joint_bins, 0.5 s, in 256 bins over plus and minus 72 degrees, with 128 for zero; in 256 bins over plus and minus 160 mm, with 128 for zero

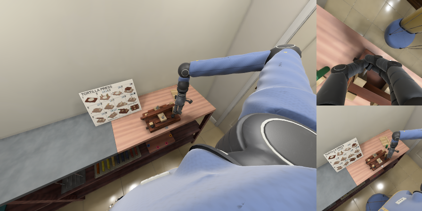R joints 88 74 -107 123 -77 -6 22, 504 -465 1002, -10 2 -100, -44 89 6, 0, tips 0 -12 176, 15 -3 172, -15 17 179. Torso joints 889. Base. Head -30 49. Camera 120 -48 1702, 57 -32 -75, -50 -87 0

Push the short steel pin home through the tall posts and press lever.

128 126 128 126 127 128 129 0 128 128 128 128 128 128 128 128 128 128 128 128 128 128 128
